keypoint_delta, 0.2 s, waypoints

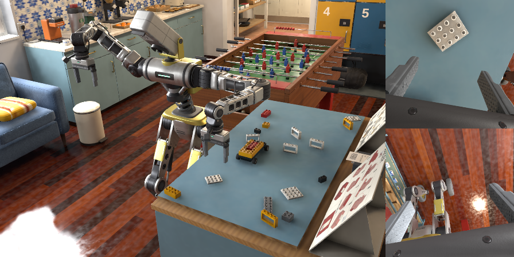R -550 601 1754, 0 100 0, -84 0 55, 110. L 51 817 1357, 0 100 0, -80 0 59, 87. Base. Camera 1743, -2 45 89, 100 5 0

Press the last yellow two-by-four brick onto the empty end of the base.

R500500500500501500500501500 L444505461494500493500500502 B500500499
